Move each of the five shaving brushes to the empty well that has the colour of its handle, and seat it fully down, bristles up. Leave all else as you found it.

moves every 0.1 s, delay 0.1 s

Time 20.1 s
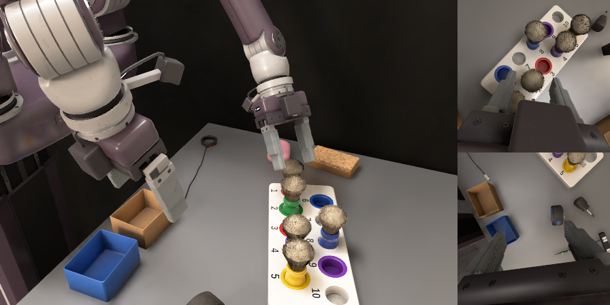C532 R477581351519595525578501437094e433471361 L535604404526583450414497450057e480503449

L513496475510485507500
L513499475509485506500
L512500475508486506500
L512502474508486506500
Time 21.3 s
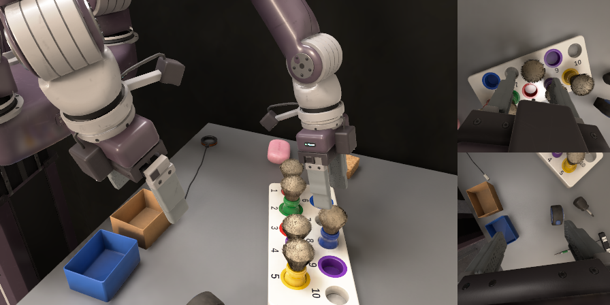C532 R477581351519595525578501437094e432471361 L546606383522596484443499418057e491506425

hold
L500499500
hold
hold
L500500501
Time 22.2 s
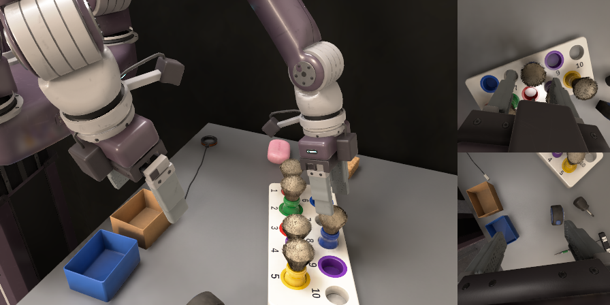C532 R477581351519595525578501437094e433471361 L547611382521596484443499418057e493512424

L504518498
L502513499
L501506500
hold
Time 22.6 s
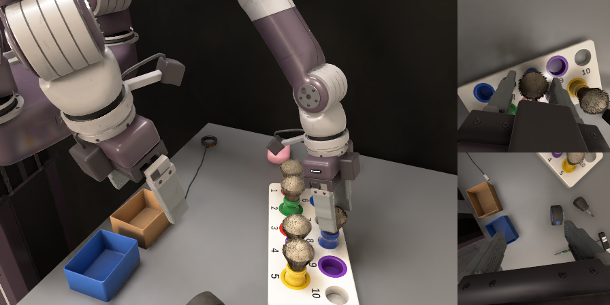C532 R477581351519595525578501437094e432471361 L549617381521596484443499418057e494517423

hold
L499499501500499500478
hold
hold
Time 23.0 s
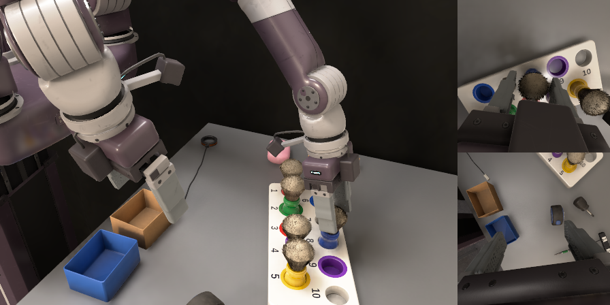C532 R477581351519595525578501437094e432471361 L549618381522596484443499418047e494518423

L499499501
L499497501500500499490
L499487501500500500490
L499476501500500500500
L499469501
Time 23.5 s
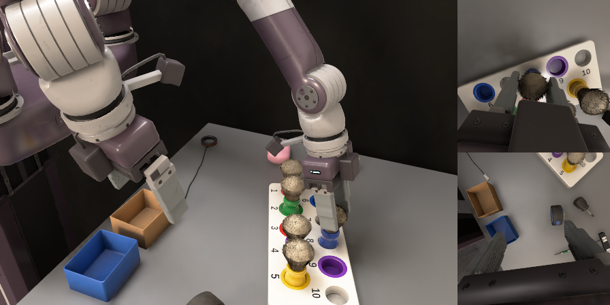C532 R477581351519595525578501437094e432471361 L549616381522596485443500418047e494516423

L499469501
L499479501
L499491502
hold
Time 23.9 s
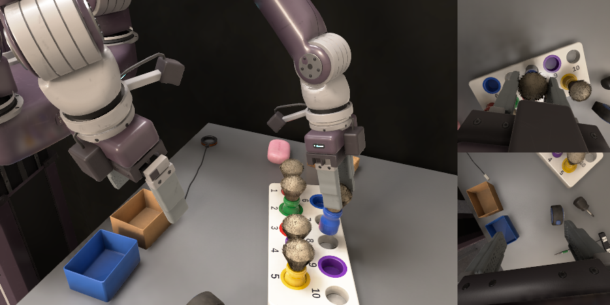C532 R477581351519595525578501437094e433471361 L549605381522596485443500418047e492508425

L500499501
L500499502
L500499510499500499500
L501499520499500498500
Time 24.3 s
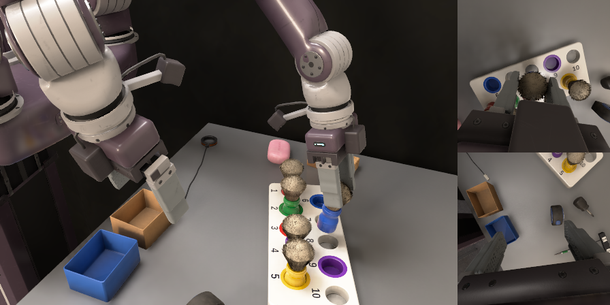C532 R477581351519595525578501437094e433471361 L549605381522596485443500418047e492508425

L502498533498501497500
L503499544498500496500
L503499549497500495500
L503499547497500495500
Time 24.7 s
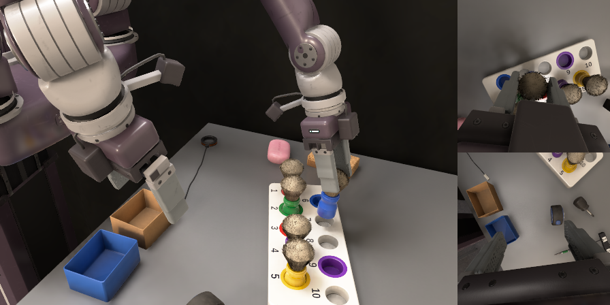C532 R477581351519595526578501437094e433471361 L550605396527594481443500418047e493500435

L502498538498500496500
L502499527
L500499515
hold
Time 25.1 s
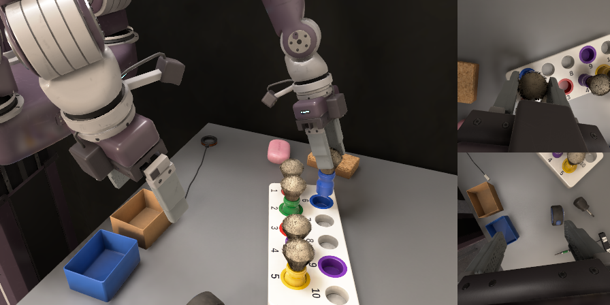C532 R477581351519595525578501437094e433471361 L551605410531593479443501418047e494497441

hold
hold
L499507500500500499500
L499515500500500498500
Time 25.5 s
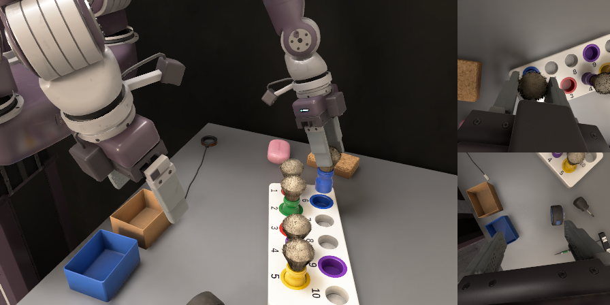C532 R477581351519595525578501437094e433471361 L551605410531593479443501418047e494498441

L499518501
L499516501
L499513501
L499513501
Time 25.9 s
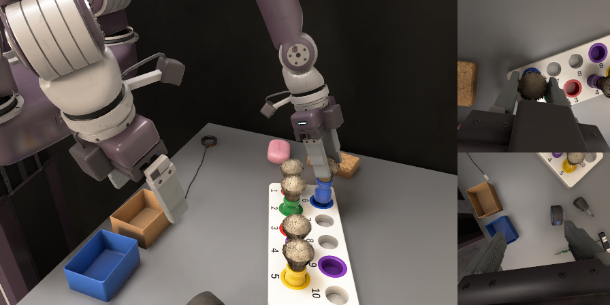C532 R477581351519595525578501437094e433471361 L551612410533592479443502418047e496503440

L499512501
L499512501
L499506501
hold
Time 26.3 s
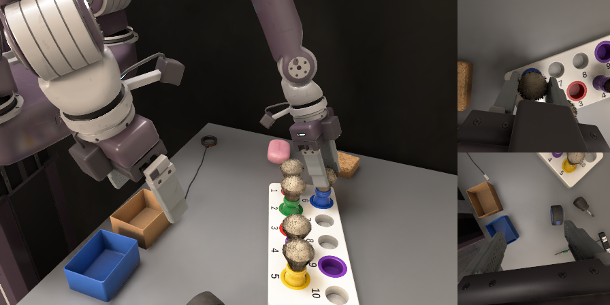C532 R477581351519595525578501437094e433471361 L551617410533592479443502418047e497507439

hold
L499502501
L499503501
L499504501
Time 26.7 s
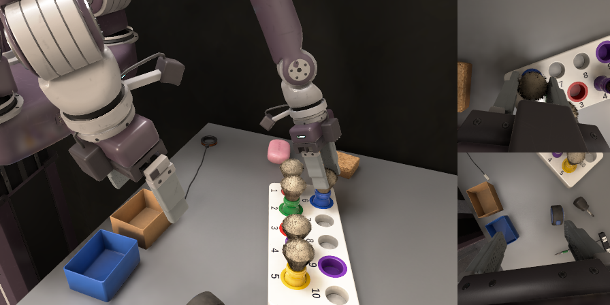C532 R477581351519595525578501437094e433471361 L552617410533592479443502418047e497507440

hold
hold
L499504501500499500510
hold
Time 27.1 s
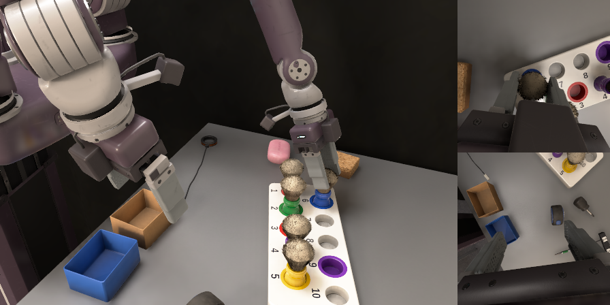C532 R477581351519595525578501437094e433471361 L551618410533592479443501418057e497508439

L500501501500500500500
hold
L497493502
L494486504
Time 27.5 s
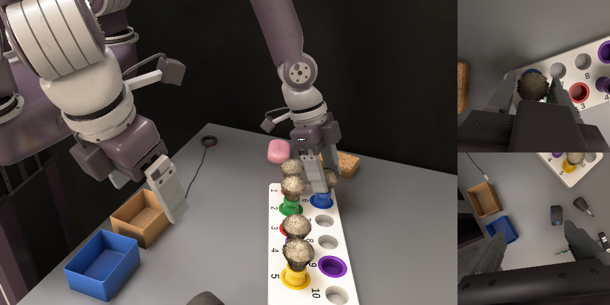C532 R477581351519595525578501437094e432471361 L552619410532592479443501418057e497508439

L492480505501502501500
L490478506503506503500
L488478507506510506500
L486478508508513508500
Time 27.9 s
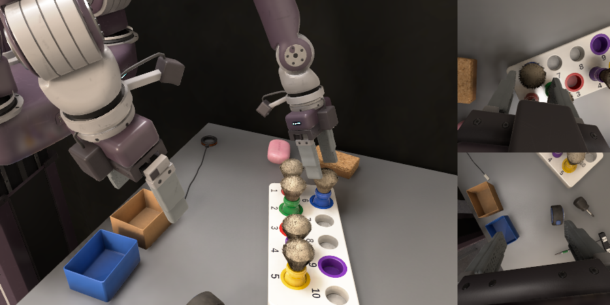C532 R477581351519595525578501437094e433471361 L548611411529594480439502421057e495501441

L484480510508514508500
L482483511508514508500
L480492512508514508500
L479503512508514508500
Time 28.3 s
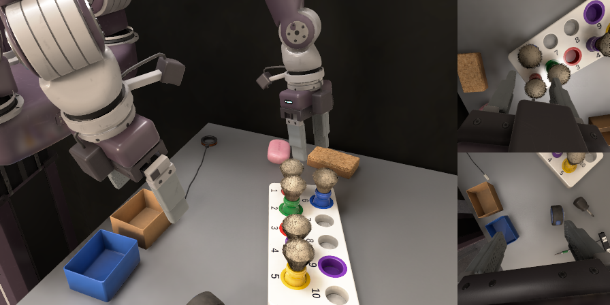C532 R477581351519595525578501437094e433471361 L542603415515598487424503435057e493494442

L481511511507512508500
L486512508506509506500
L492508505504506503500
hold
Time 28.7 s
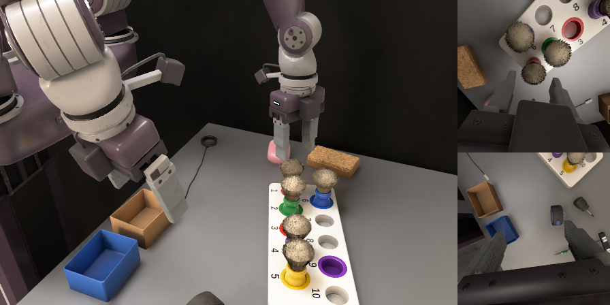C532 R477581351519595525578501437094e433471361 L535607419505600495415501448057e493496442

hold
hold
L499511501500501501500
L500522500
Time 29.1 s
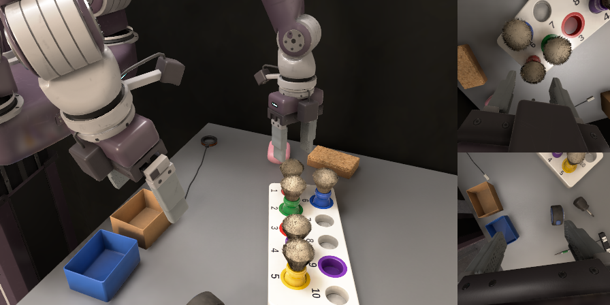C532 R477581351519595525578501437094e433471361 L534609419503600495414501450057e494497441

L501525500
L500520500
L499511500
hold
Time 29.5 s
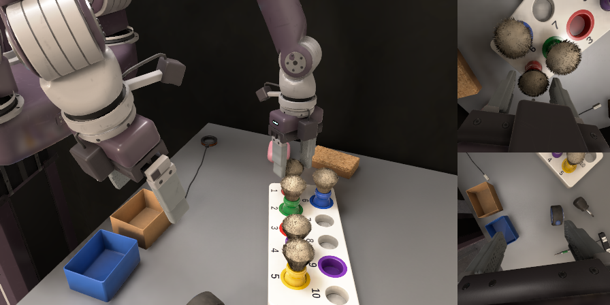C532 R478581351519595525578501437094e433471361 L535618419503600496414500450057e497504439

L499499501
L499499501500500500479
hold
hold
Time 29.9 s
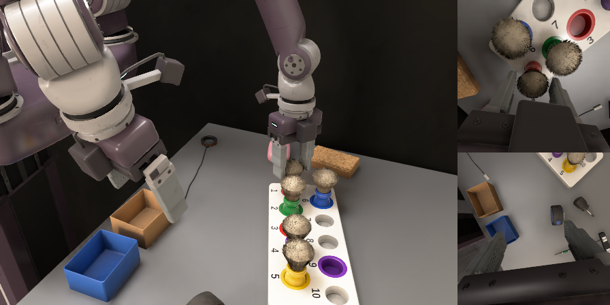C532 R477581351519595525578501437094e432471361 L535618419503600496414500450048e497504439

hold
L499498501500500500490
L499488501500500500490
L499477501
L499469500
